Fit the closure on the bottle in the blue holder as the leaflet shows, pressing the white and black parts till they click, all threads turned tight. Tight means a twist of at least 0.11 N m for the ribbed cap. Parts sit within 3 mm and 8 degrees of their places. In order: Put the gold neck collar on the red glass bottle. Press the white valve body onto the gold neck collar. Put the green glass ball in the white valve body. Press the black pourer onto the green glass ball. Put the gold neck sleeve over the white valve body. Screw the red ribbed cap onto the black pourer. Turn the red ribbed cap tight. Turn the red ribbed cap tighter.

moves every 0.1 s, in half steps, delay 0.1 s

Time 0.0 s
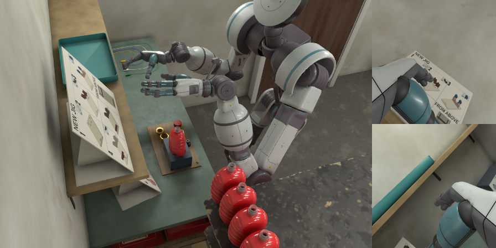C546 R446769593446524419416497555119t521486652i530630654m506630655e580823669 L479701493409514539541535584119t521513652i530370654m506370654e582804458

hold
B496500500
B486500500
B472500500
B458500500
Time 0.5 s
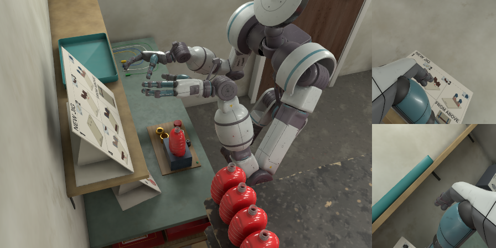C546 R448770594447524419416498555119t521486652i530630654m506630655e582823670 L481702494409514539541534584119t521513652i530370654m506370654e584804459

B447500500
B440500500
B437500500
B438500500
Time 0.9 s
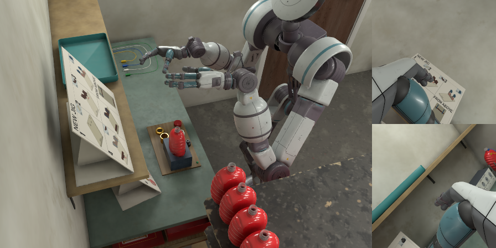C546 R472769608446524419416497555119t521486652i530630654m506630655e606823684 L506701507409514539541535584119t521513652i530370654m506370654e608805472

B442500500
B449500500
B459500500
B472500500
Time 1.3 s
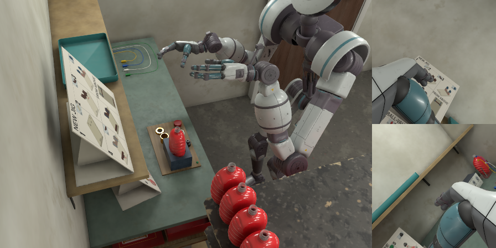C546 R491768618446524419416497555119t521486652i530630654m506630655e622823692 L524700517409514539541535584119t521513652i530370654m506370654e624805481

B487500500
hold
hold
hold
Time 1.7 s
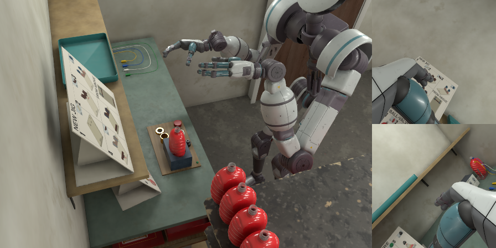C546 R495769620446524419416497555119t521486652i530630654m506630655e629823696 L528701520409514538541535584119t521514652i530370654m506370654e631804485

hold
hold
hold
hold
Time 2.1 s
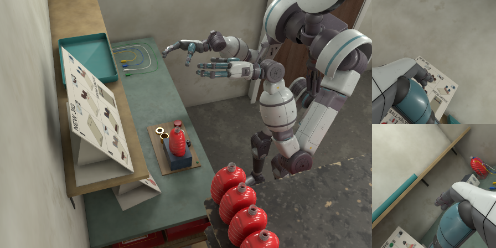C546 R495769620446524419416497555119t521486652i530630654m506630655e628823696 L528701520409514539541535584119t521514652i530370654m506370654e630804485

hold
hold
hold
hold
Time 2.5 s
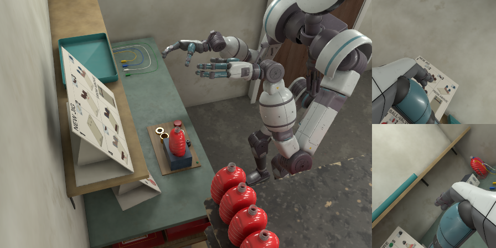C546 R494769620446524419416497555119t521486652i530630654m506630655e629823696 L528701519409514539541535584119t521514652i530370654m506370654e631805485

Ri498500500m500488500
Ri495500500m500458491
Ri493500499m501433464
Ri494500499m503439445
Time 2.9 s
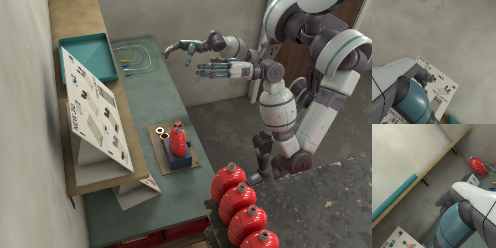C546 R494769620446524419416497555109t521486652i527629653m506603651e629823696 L528701519409514539541535584119t521514652i530370654m506370654e631804485

Rm501466453
Rm500490474
Rm501497491
Rm501500494
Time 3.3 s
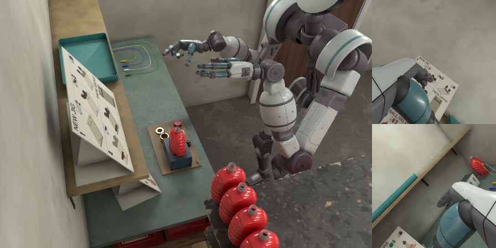C546 R494769620446524419416497555085t521486652i522629653m508555598e629823696 L528701520409514539541535584119t521514652i530370654m506370654e631804485

Rm501500496
hold
R498506494502500499500t500503501i499490502
R493522479507498496500t500506501i499486502
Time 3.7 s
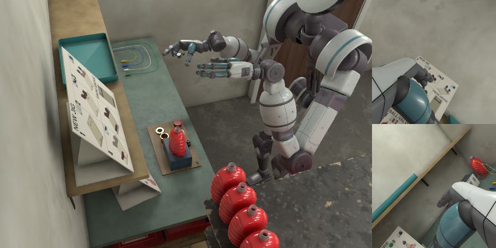C546 R494769620446524419416497555085t521486652i522629653m509554593e629823696 L528701519409514539541535584119t521514652i530370654m506370654e631805485

R487540462512496493500t500509501i500485501
R481556446518496490500t500511500i500488500
R478564435519496489500t500511500i500489500
R477570428521494488500t500511500i500489496e448506478
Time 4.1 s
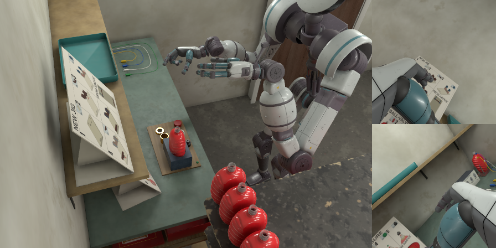C546 R491781609451537421415497552062t522499653i521609654m509554593e622825691 L528701520409514539541535584119t521514652i530370654m506370654e630804485

R477572428523494486500t500511500i501489490
R475572430524494485500t500510499i502490485
R475570430523494486500t500510494i501495490
R477570428524492488500t501511487i501496492
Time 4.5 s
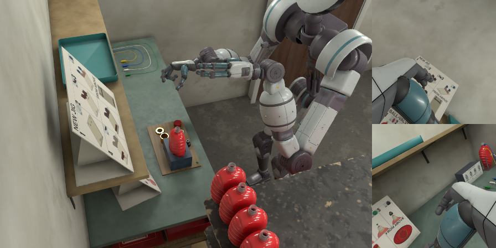C546 R487795596457552426412497548044t522511653i523596642m509554593e613826687 L528701520409514538541535584119t521514652i530370654m506370654e630804485

R477572428524494488500t502511481i501497494e442502462
R475572430523494486500t502514493i502492495m500500499
R475572430523494486500t499498503i500500499m499500500
R476572427523494486500t500499499i500501500m499500500
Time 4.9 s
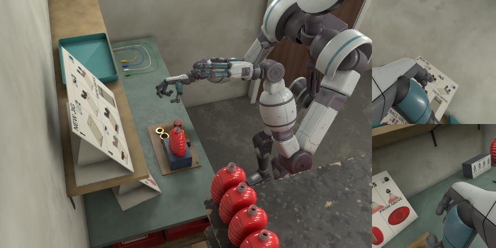C546 R481813579467569435410497543026t524526640i525590635m509554592e599827675 L528701520409514538541535584119t521514652i530370654m506370654e631804485

R476570427523494486500t500498494m500500501
R476570427524494488500e444496442
R478570433522494489500t501501496e451494447
R482566444518496490500e463496453
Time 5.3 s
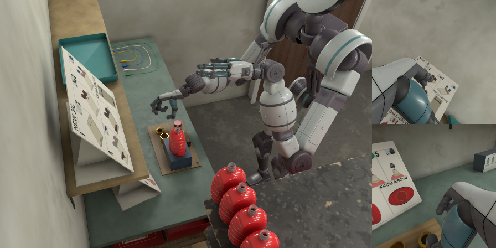C546 R477827566476580445408499539029t524524635i524592635m508554593e590827665 L528701519409514538541535584119t521514652i530370654m506370654e630804485

R488554463512498493500t500500499
R494544484
R499530496
hold
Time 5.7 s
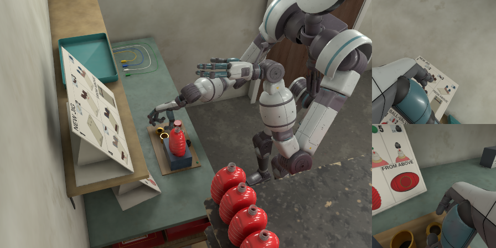C546 R475839559480585451407500538029t524524633i524592635m509554593e585827657 L527701519409514539541535584119t521514652i530370654m506370654e630804485

hold
hold
hold
R497506497
R496512495
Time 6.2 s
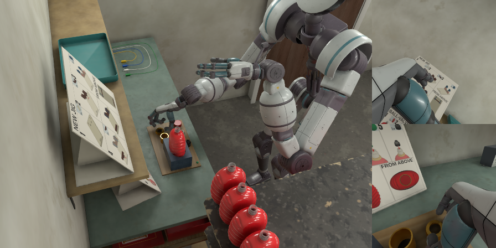C546 R475839559480585451407500538029t524524633i524592635m509554593e586827658 L528701519409514539541535584119t521514652i530370654m506370654e631805485

R496522495
R499528498
R500524500
R500514500
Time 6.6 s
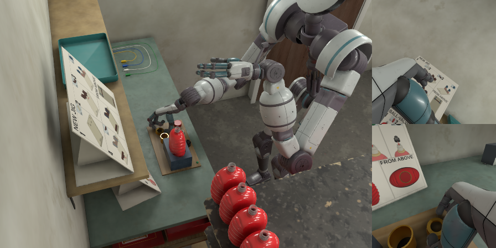C546 R474844558480585451407500537029t524524633i524592635m509554593e588828657 L528701519409514539541535584119t521514652i530370654m506370654e631805485

hold
hold
hold
Rt500503500i500496500
Rt500504500i500495500
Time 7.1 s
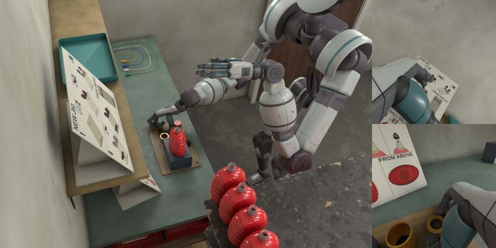C546 R474845558480585451407500538029t524524633i525592635m509554593e588828657 L528701519409514539541535584119t521514652i530370654m506370654e631805485

Rt500504500
R500502500i500498500
Rm500500499
Rt500503499i500497499m500499496
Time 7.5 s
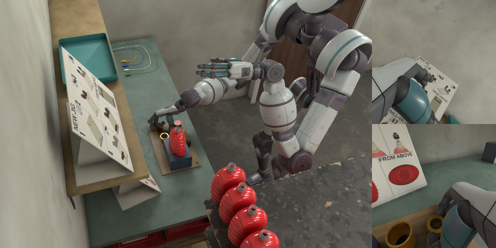C546 R474845558480585451407500538025t524526633i525589635m509554593e588828657 L528701519409514539541535584119t521514652i530370654m506370654e631805485

hold
Rt500504499i501496499m500500496
Rm500500496
hold
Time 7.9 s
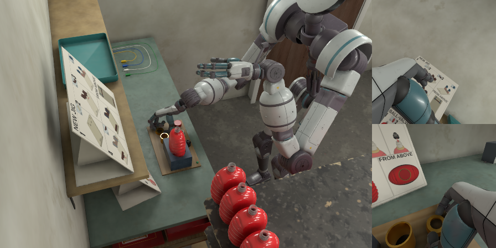C546 R474845558480585451407500538024t524527633i525588635m509554588e588828657 L528701519409514539541535584119t521514652i530370654m506370654e631805485

R500496500m500500496
R500490500
R499482498m500500496
R500480500
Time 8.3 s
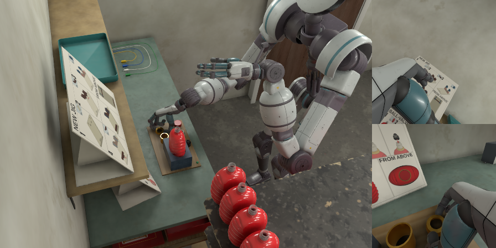C546 R474844558480585451407500538024t524527633i525589635m509554585e588828657 L528701519409514539541535584119t521514652i530370654m506370654e631805485

R502472499500498500500m500501497e487494503
R502460496e481492503
R507440486500498500500e477492491
R517426470500496500500t500502499
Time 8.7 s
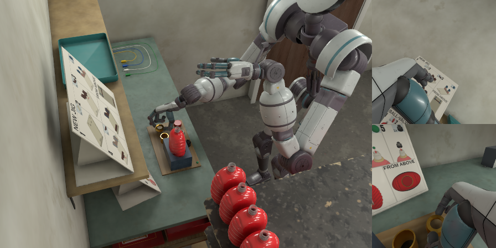C546 R475835557480584450407500537024t524527633i525589635m509555581e584827656 L528701520409514539541535584119t521514652i530370654m506370654e631804485

R525416456500494500500i500497499m500500501
R529410450500492500500m500500502
R530410449502492499500t500501500m500500503e461486457
R529410447502492499500e459484454
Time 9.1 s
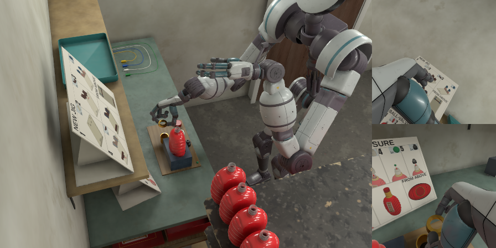C546 R480819549482584449405499533024t524528633i525589635m509555582e580826650 L528701519409514539541535584119t521514652i530370654m506370654e631805485

R528410449500492500500t500502499e459482448
R528410449500492500500e461480444
R531412446500492500500i500496499m500500499e463478440
R534414444499492498500t500503499m500500498e445466452
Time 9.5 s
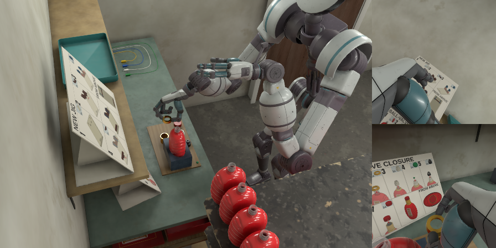C546 R486799538485585449404499527024t524527633i525589635m509555584e572822639 L528701520409514539541535584119t521514652i530370654m506370654e631805485

R539428437500490497500m500500497e438460463
R539442428500490500500e436456467
R539466428500492500500e451464473
R534494441500494500500e480482475
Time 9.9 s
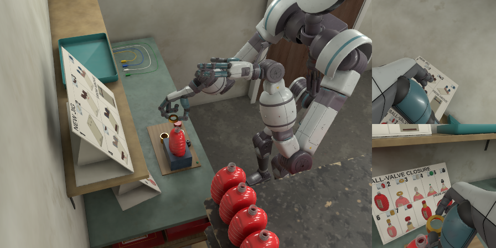C546 R495785523488585448402499521024t524528633i525589635m509555581e560814630 L528701520409514539541535584119t521514652i530370654m506370654e631804485

R522512461499496498500e502498483
R510524484
R502522499
hold
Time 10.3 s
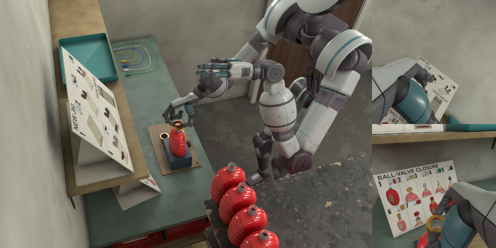C546 R499788516490585448402500519024t524528633i525589635m509555581e558812627 L528701519409514539541535584119t521514652i530370654m506370654e631805485

hold
hold
hold
R502506499
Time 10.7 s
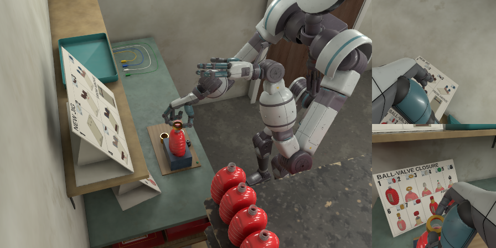C546 R499789516490584447402500519024t524528633i525589635m509555581e559813628 L528701519409514539541535584119t521514652i530370654m506370654e631804485

R500512497500500503500
R499512498
R500506500
R500508500
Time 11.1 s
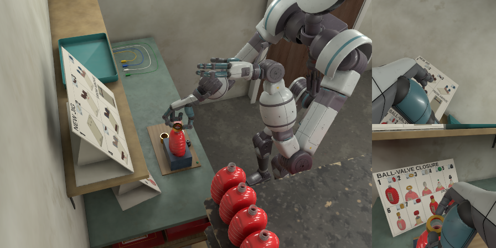C546 R499791516489584447402499519024t524528633i525589635m509555581e560814628 L528701519409514539541535584119t521514652i530370654m506370654e631805485

R500514500
R500518500
R500518500
R500518500
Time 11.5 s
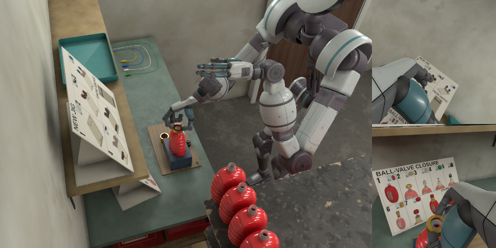C546 R499794516489584447402499519024t524528633i525589635m509555581e562815630 L528701519409514539541535584119t521514652i530370654m506370654e631804485

R500518500
R500518500
R500516500
R500512500
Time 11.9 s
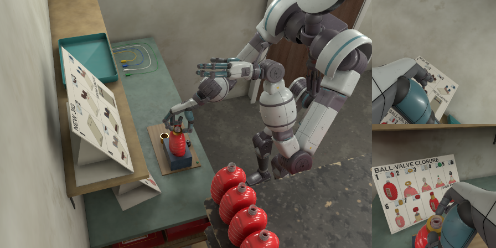C546 R499797516489584447402499519024t524528633i525589635m509555581e563816631 L528701519409514539541535584119t521514652i530370654m506370654e631804485

R500508500
hold
R500502500
hold
hold
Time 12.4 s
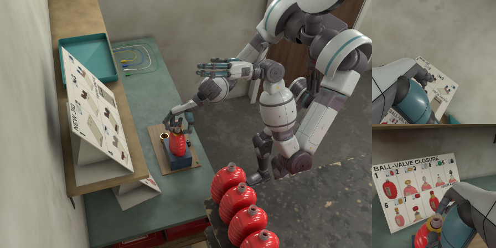C546 R499799516489584447402499519024t524528633i525589635m509555581e564817631 L528701519409514539541535584119t521514652i530370654m506370654e631804485

Rt500502499i500497499
R500502500t500501500i500499500
R500500500t500499500i500501500
R500496500
R500486500t500498500i500501500e487492497
R500478500i500501500
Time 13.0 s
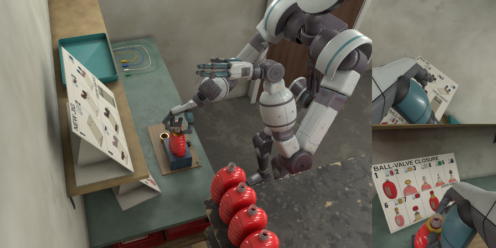C546 R499799516489584447402499519025t524527633i525590635m509555581e564817631 L528701519409514539541535584119t521514652i530370654m506370654e631805485

R500474500t500496501i500503501
R500476500t500495504i499505504m500499503
R500486500m500500507
Rt499498503m500499509
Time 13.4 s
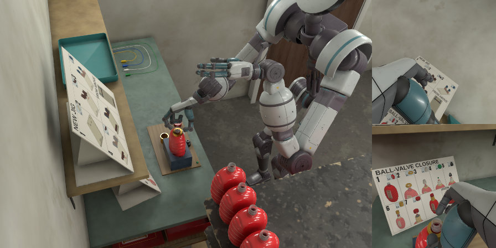C546 R499794516489584447402499519031t524523635i525593637m509555582e561815630 L528701520409514539541535584119t521514652i530370654m506370654e630805485

Rm500500507
Rm500500505
hold
Rt501498504i499504505
